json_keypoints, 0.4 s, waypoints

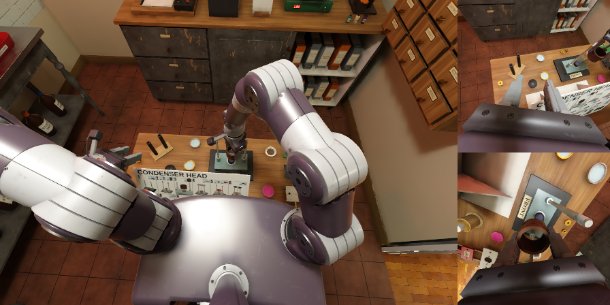R 389 4 193, -1 -1 -100, 82 58 -1, 56. L 295 353 316, 64 -26 -72, -39 -92 -1, 44. Base. Head 3 63. Camera 5 5 932, 45 2 -89, 5 -100 0
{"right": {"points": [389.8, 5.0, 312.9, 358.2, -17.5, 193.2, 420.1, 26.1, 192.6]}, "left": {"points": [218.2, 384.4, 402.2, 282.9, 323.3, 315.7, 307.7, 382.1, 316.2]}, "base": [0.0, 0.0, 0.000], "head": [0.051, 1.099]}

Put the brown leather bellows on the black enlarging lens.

{"right": {"points": [404.1, 11.8, 288.2, 377.1, -7.9, 168.3, 430.1, 31.7, 168.1]}, "left": {"points": [218.4, 384.7, 402.0, 283.1, 323.6, 315.5, 307.9, 382.4, 316.0]}, "base": [-0.1, 0.0, 0.000], "head": [0.050, 1.097]}
